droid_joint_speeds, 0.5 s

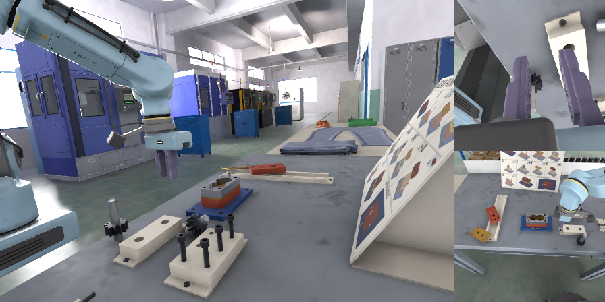R joints -62 -45 -108 113 -70 72 -34, 215 -421 111, 0 0 -100, -14 -99 0, 24. Torso joints 500. Camera -171 -785 237, 87 46 -18, 45 -89 -8

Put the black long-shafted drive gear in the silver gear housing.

[0.66, 0.15, 0.18, 0.42, 0.08, -0.23, 0.05, 0.66, 0.000]
